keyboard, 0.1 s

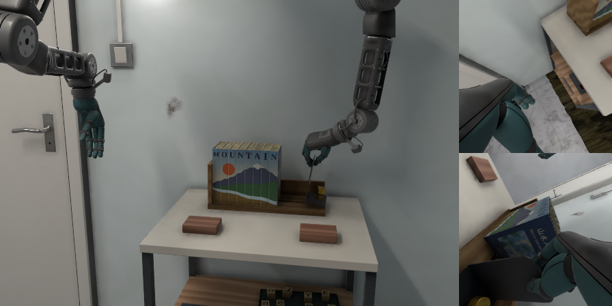R 271 351 1377, -4 83 56, -97 -17 18, 0, tips 14 41 124, 24 53 125, 6 52 126, -10 43 55. L -388 261 1207, -1 83 -56, -9 -56 -83, 96, tips 15 12 123, 21 -106 124, 4 -106 125, -13 -107 122. Base. Camera 507, 0 23 97, 100 0 0

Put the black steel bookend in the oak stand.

R> a1 w2 q1 thumb 0 0 1
